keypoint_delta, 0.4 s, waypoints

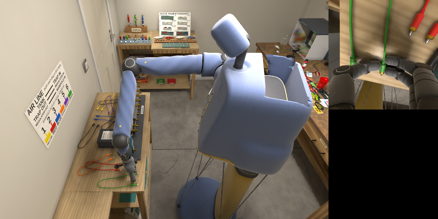R -201 1222 686, 9 100 2, -24 0 97, 8, tips 0 -17 159, 15 13 160, -15 14 160. Base. Camera 2076, 0 69 73, 100 0 0

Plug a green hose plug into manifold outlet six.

R500500500500500504502500496t500497500i500493500m500501500 B500500500
